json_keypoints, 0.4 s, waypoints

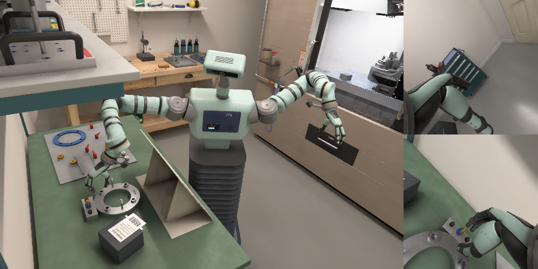R 484 -514 123, 0 0 -100, 48 -88 0, 36, tips 13 15 104, 20 64 105, 5 64 105. L 329 448 304, 0 0 -100, -91 -42 0, 81, tips 13 10 103, 18 -89 104, 3 -90 105. Base. Camera 1345 -151 882, -86 4 -50, 2 100 5
{"right": {"points": [484.7, -514.0, 242.5, 471.1, -489.5, 122.6, 497.8, -538.5, 122.5], "thumb": [13.0, 15.3, 104.1], "index": [20.3, 63.7, 105.0], "middle": [5.3, 63.7, 105.1]}, "left": {"points": [329.1, 448.1, 424.3, 283.5, 427.2, 304.2, 374.7, 469.6, 304.3], "thumb": [12.7, 10.3, 103.3], "index": [17.8, -89.0, 104.3], "middle": [3.4, -89.5, 105.2]}, "base": [0.0, 0.0, 0.000]}

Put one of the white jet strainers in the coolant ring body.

{"right": {"points": [423.2, -510.0, 242.8, 421.0, -482.1, 122.8, 423.5, -537.7, 122.8], "thumb": [13.2, 15.0, 104.1], "index": [20.3, 63.8, 105.0], "middle": [5.3, 64.1, 105.0]}, "left": {"points": [329.1, 447.8, 424.4, 283.3, 426.9, 304.4, 374.6, 469.3, 304.4]}}
